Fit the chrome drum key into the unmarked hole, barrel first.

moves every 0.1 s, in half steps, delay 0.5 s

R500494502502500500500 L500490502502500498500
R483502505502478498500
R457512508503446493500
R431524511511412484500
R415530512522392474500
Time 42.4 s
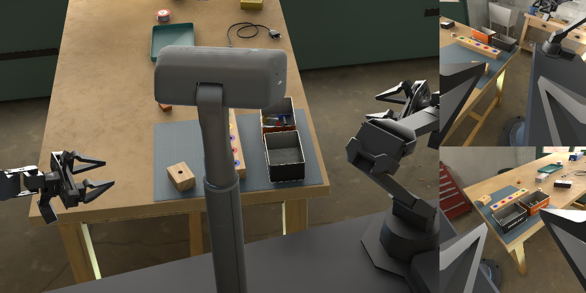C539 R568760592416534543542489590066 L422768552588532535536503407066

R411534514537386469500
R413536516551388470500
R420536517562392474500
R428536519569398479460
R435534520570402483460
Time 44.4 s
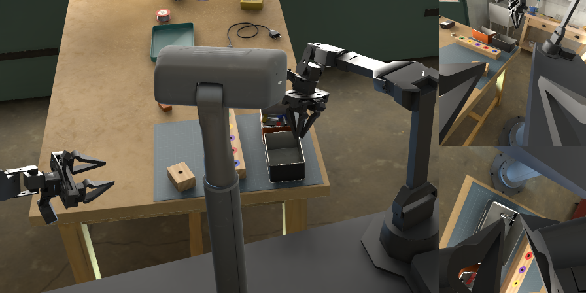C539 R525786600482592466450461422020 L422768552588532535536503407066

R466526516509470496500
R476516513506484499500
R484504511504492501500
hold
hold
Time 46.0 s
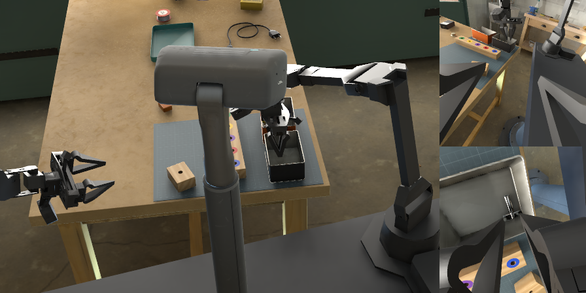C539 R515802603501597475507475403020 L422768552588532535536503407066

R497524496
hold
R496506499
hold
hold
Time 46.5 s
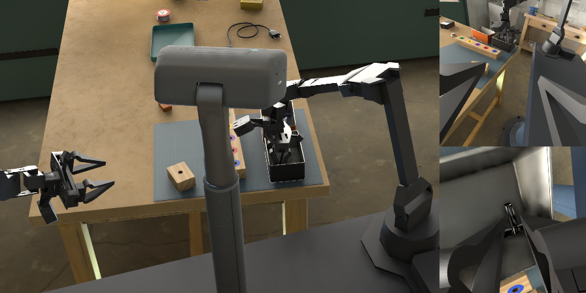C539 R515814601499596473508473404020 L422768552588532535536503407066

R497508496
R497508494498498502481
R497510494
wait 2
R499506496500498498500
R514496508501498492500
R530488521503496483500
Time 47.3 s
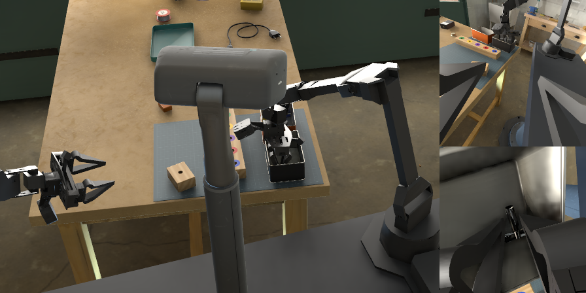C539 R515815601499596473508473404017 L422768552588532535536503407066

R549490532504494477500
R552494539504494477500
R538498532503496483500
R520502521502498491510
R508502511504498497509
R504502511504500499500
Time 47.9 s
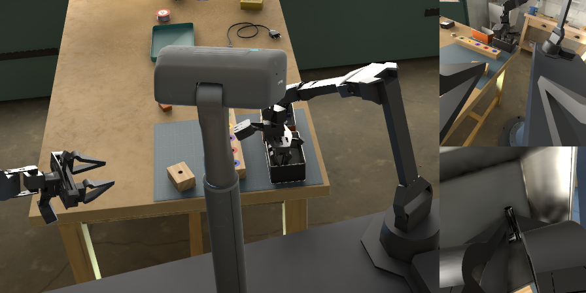C539 R518815601504596473509473404009 L422768552588532535536503407066

hold
hold
R501498514511500492500
R497494515519500482500
R493494516533498467500
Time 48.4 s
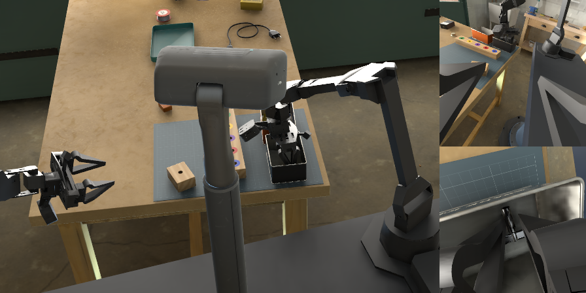C539 R523815604513596474509472404017 L422768552588532535536503407066

R488492514539496460500
R486492513539492460500
R486492511533492467500
R487492508523494480500
hold
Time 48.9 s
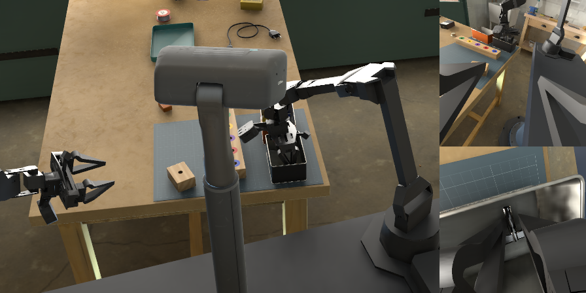C539 R523815605519596479507477403017 L422768552588532535536503407066

hold
hold
R488486502501498508500
R486482499501498514500
R485484497
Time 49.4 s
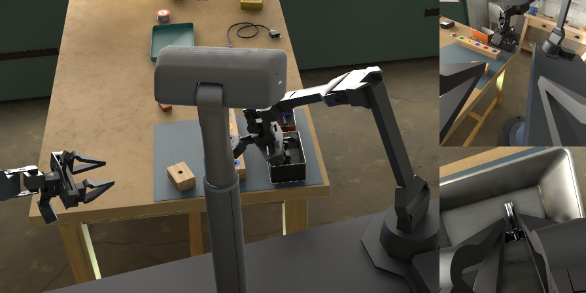C539 R522815606541591499507496400018 L422768552588532535536503407066

R487490496500498512482
R491490498
hold
R493490497
R491484498
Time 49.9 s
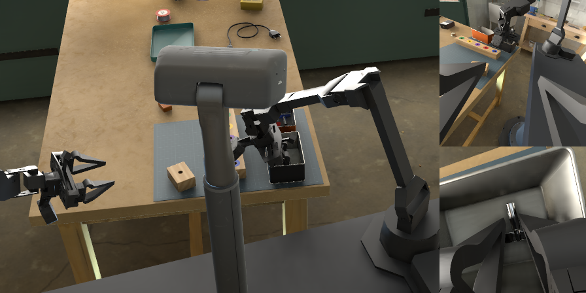C539 R521815606540592500507497400018 L422768552588532535536503407066

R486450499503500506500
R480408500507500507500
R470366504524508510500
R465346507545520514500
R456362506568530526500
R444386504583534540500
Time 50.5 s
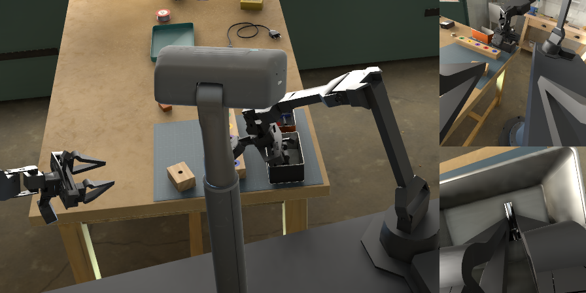C539 R521815606539592500508497400009 L422768552588532535536503407066

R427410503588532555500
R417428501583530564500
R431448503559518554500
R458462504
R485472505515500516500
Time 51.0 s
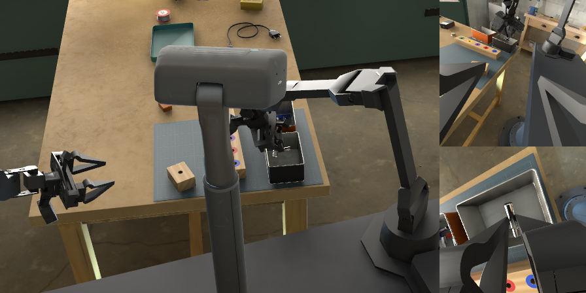C539 R516796606535592517494520402002 L422768552588532535536503407066

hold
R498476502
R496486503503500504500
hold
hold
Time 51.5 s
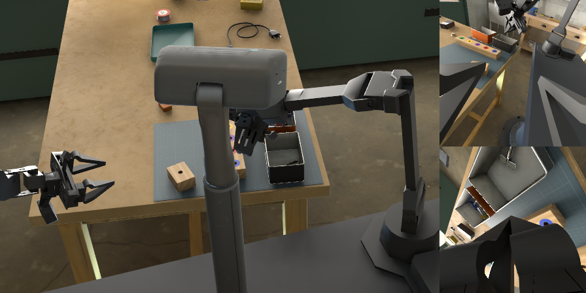C539 R504788606513585551467552421000 L422768552588532535536503407066

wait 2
R500486502501504504518
R520488507493522507500
R543490512482546512500
R560498517472568511500
R564510519463582511500
R557522512456586506500
R550530505454584504500
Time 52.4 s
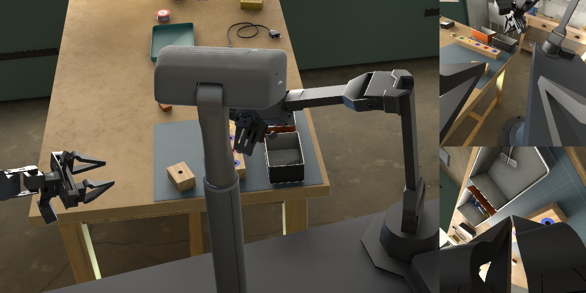C539 R504788606514585550465552422018 L422768552588532535536503407066

R540532505459570499500
R531532504467554498500
R517522505479534498500
R509512502487518498500
hold
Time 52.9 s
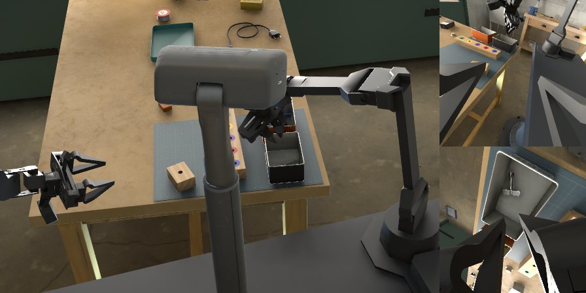C539 R516792608527594520429534438018 L422768552588532535536503407066

R496494503498504502500
hold
hold
R501508506504502499500
R505528505
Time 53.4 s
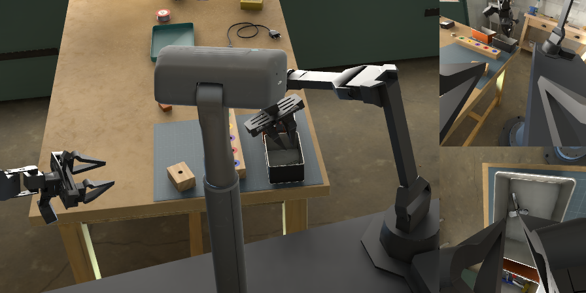C539 R522798608532594493414526457018 L422768552588532535536503407066

R511552504504502497500
R513566502504502497500
R514568501
R513562502
R511548502
R506532501
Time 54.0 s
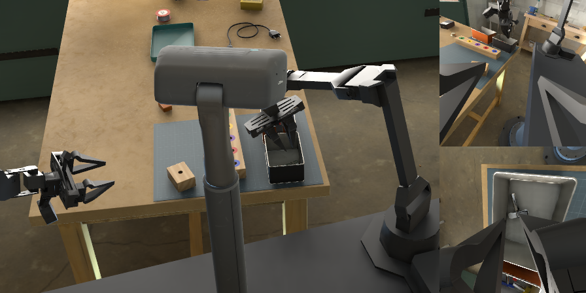C539 R522801608533594492413527458018 L422768552588532535536503407066

R504516501
R502506502
hold
hold
R501500504502500500482
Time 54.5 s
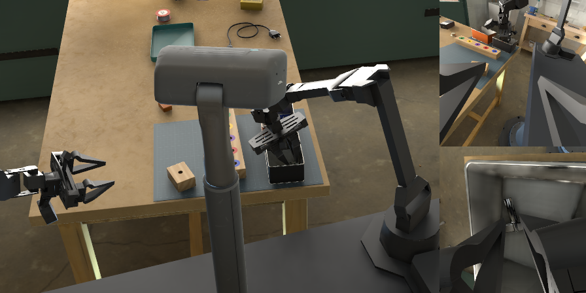C539 R524813608534594492414528458018 L422768552588532535536503407066

hold
hold
R503502504
R499496504502492502500
R493484505503478504500
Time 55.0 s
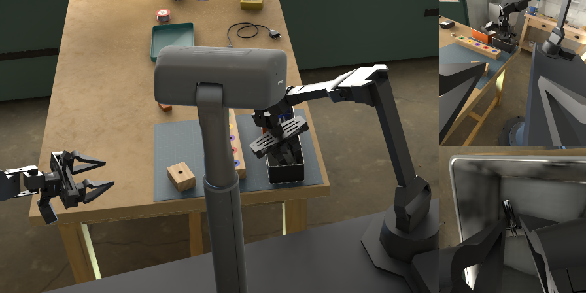C539 R525815608534594493414528458017 L422768552588532535536503407066

R489478506503458504500
R483474507505438505500
R481474508505426505500
R481472508507420505500
R485476509507418503500
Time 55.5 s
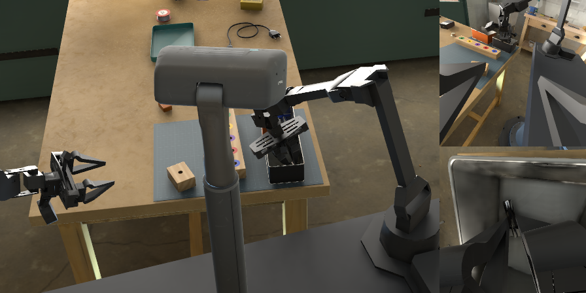C539 R525815608535594494415528455009 L422768552588532535536503407066

R487478508505418503500
R489480508505418503500
R491482508505418505500
R491484508505426505500
R493484507505436505500
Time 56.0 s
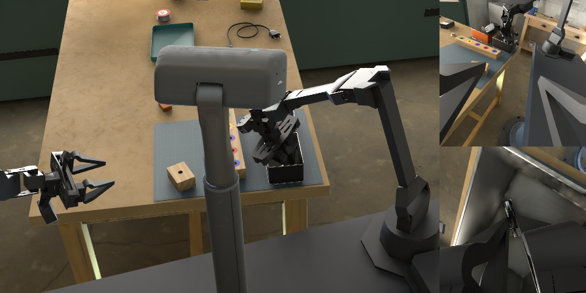C539 R523814608534594510447528420009 L422768552588532535536503407066

R493486505505454503500
R495490505503474504500
R494492503503490504510
R496490503503496504509
hold
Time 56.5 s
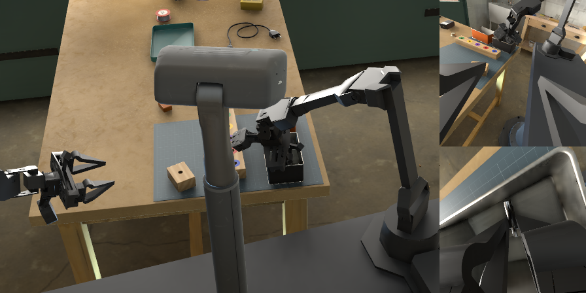C539 R522814609525594524494527404009 L422768552588532535536503407066

hold
R496490501500500502500
R492488501493502497500
R492488501486502492500
R491486504477504486500
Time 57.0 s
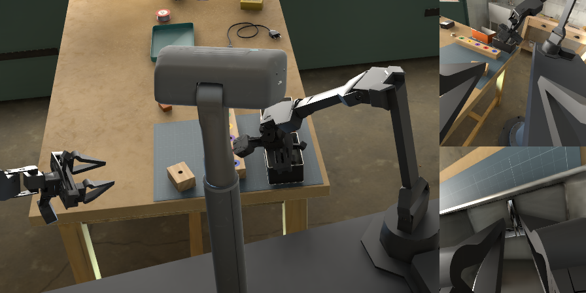C539 R522815609521594528508527404018 L422768552588532535536503407066

R493488505474504480500
R495488505471506477500
R494492503472506479500
R493492503476506482500
R495492505483504487500
R495492505491502494500
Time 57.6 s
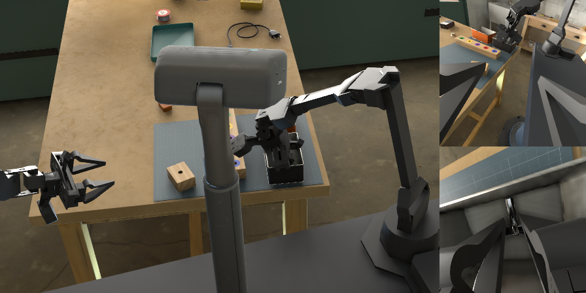C539 R521814609527594520509518402018 L422768552588532535536503407066

hold
hold
R497492507498504502500
R499494506496506501500
R501500504
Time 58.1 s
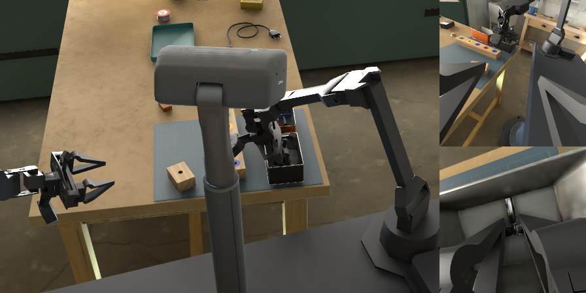C539 R521814609541591502508499400018 L422768552588532535536503407066

R501502504498506500482
R496502503
hold
hold
R494492503
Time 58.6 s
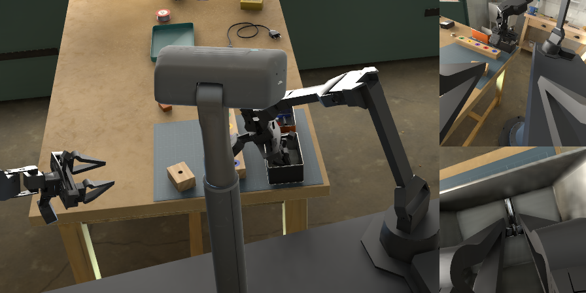C539 R522815609543590498505496400018 L422768552588532535536503407066

R493454505503500506500
R487408506507502507500
R481368510524510510500
R471344509545520514500
R458358506568528526500
R445380500585530539500
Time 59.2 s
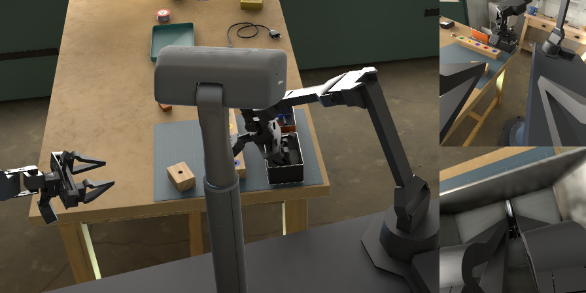C539 R522815608543590497504495400009 L422768552588532535536503407066

R425406500589530555500
R410426498585526564500
R396440499574524572500
R387450497563520576500
R377466494551516578500
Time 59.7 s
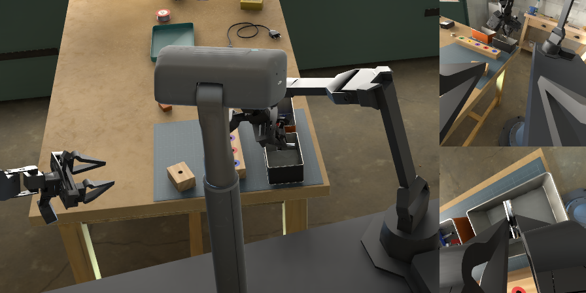C539 R517794609536591518488524404009 L422768552588532535536503407066

R368478492541512578500
R358480492529510578500
R351488489519506578500
R347492486510504577500
R346496484504502575500
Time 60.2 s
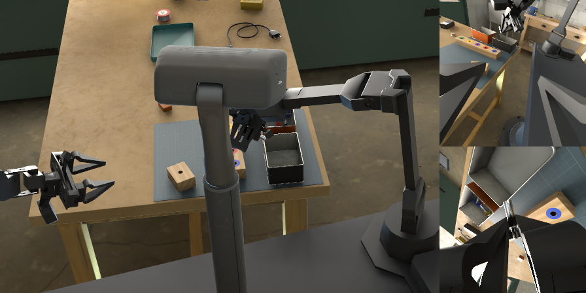C539 R497786608504581558450552431009 L422768552588532535536503407066

R356508482498498565500
R373518483494496556500
R400526488495496538500
R429528493497496519500
R455518496
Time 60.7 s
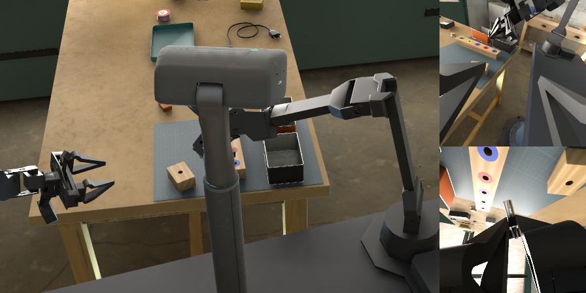C539 R469787606470566569422524442009 L422768552588532535536503407066

R471504499501496504500
R480492500
hold
hold
hold
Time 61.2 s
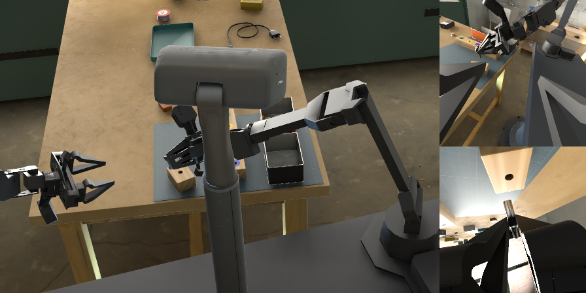C539 R452795603455561566419504441009 L422768552588532535536503407066

R494490501
R498502500500500502500
R500514502
R500522502
R500518502
R498514502
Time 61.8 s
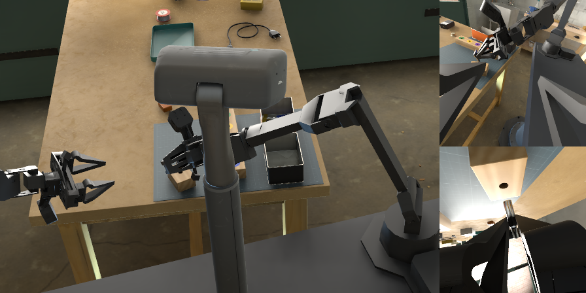C539 R451797603455561565419504441009 L422768552588532535536503407066

R496508503
R496504503
hold
hold
hold
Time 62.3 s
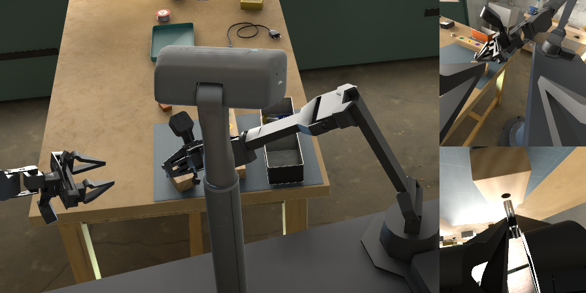C539 R451801603455561565419503441009 L422768552588532535536503407066

R498496500503500506500
R498496498507500507500
R498494498514498510500
R498494498521498512500
R497490496525498514500
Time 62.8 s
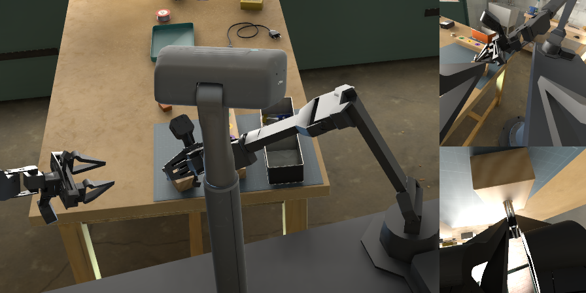C539 R451803603455561565419503441009 L422768552588532535536503407066

R499490496525498514500
R499492496525496512500
R497496496523496512500
R497502496
R497506496511498506500
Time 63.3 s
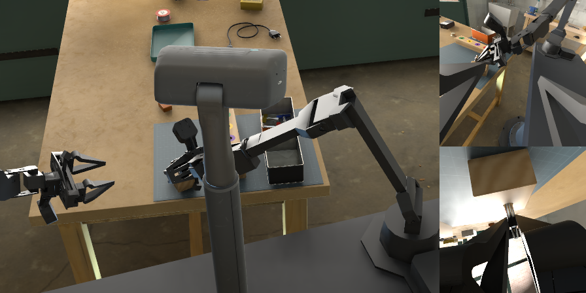C539 R451803604452554569418501442009 L422768552588532535536503407066

R498508498
R498506498
hold
R500502498502498500500
hold
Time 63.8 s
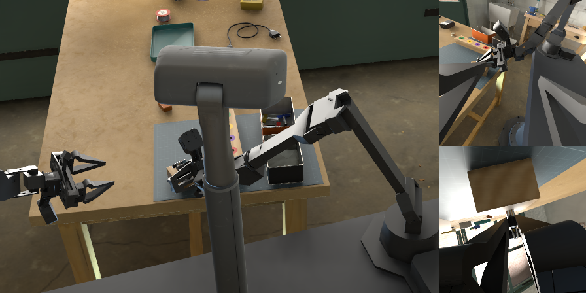C539 R451805603448541575419502442009 L422768552588532535536503407066

hold
R500502498500500500511
hold
hold
hold
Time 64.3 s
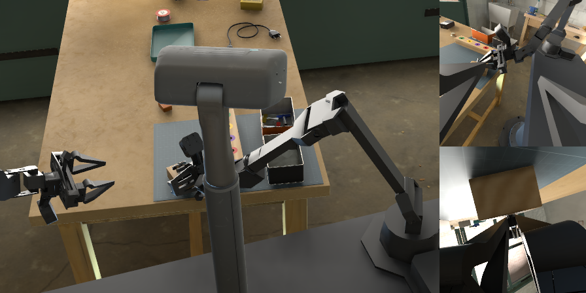C539 R451806603447538575419503441009 L422768552588532535536503407066

R499498496
R504484491500500502500
R509464484501500504510
R518448474
R522428465501500504523
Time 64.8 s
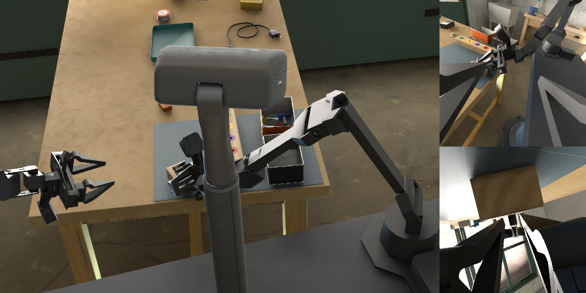C539 R451806603447538575419503441020 L422768552588532535536503407066

R528392456
R534366453501500508514
R535364457501500508500
R530380464
R520412478
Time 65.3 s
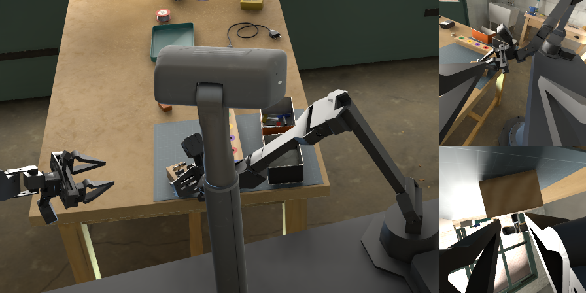C539 R454804600447540575419504441052 L422768552588532534536503407066

hold
hold
R504468499501502506500
hold
hold
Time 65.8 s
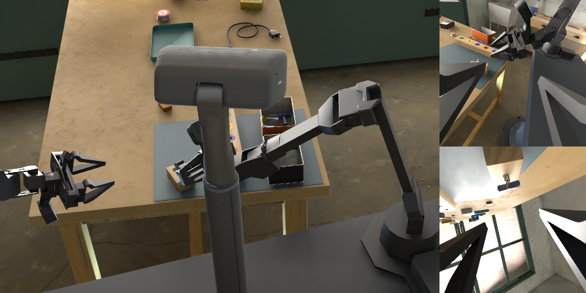C539 R459786592447539575420504441066 L422768552588532534536503407066

hold
hold
hold
hold
hold
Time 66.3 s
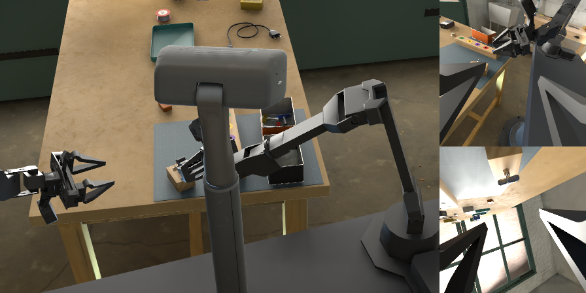C539 R460785592448540575419504442066 L422768552588532534536503407066

hold
hold
hold
hold
hold
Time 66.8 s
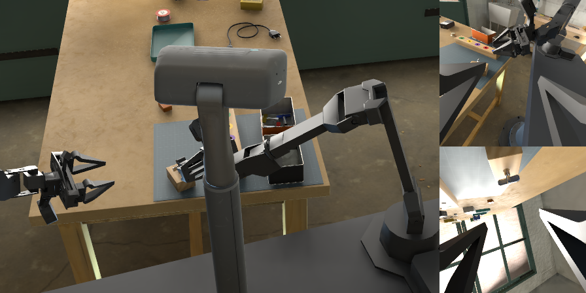C539 R460785592448540575419504442066 L422768552588532534536503407066

hold
hold
hold
hold
hold
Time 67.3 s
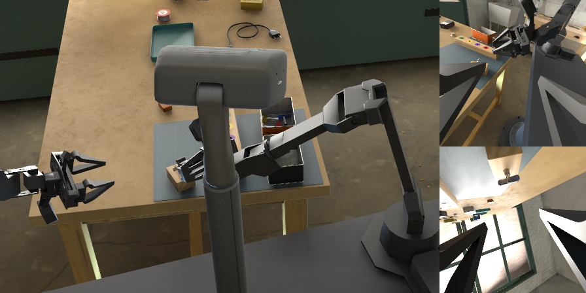C539 R460785592448540575419504442066 L422768552588532534536503407066

done
